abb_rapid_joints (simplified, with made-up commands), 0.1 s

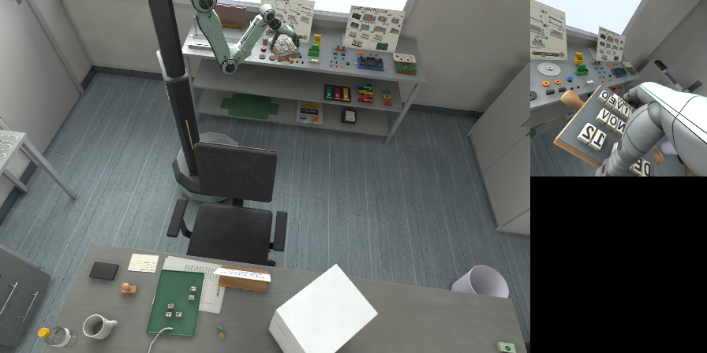R joints -3 9 134 -2 -106 2, 543 39 333, 0 0 -100, 100 0 0, 115, tips 19 -21 143, 28 130 146, 6 130 148, -16 131 143. Torso joints 747. Base. Camera -214 -1490 1500, 23 50 -84, 93 -35 5
MoveAbsJ [-3.3,9.2,133.5,-2.2,-105.8,2.0], v10, fine, tool0;
g_MoveTo 115.2;
Set_thumb [18.7,-21.3,143.3];
Set_index [27.9,130.2,145.9];
Set_middle [5.5,130.2,148.0];
Set_ring [-15.7,130.7,143.4];
Set_torso [746.6];
Set_base [0.0,0.0,0.0];

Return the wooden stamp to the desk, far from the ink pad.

MoveAbsJ [-3.3,9.4,134.0,-2.3,-106.4,1.9], v400, fine, tool0;
Set_thumb [15.1,-0.4,147.3];
Set_index [27.1,110.2,150.9];
Set_middle [4.7,118.2,149.7];
Set_ring [-15.3,127.1,144.4];
Set_base [55.8,-1.7,-3.7];
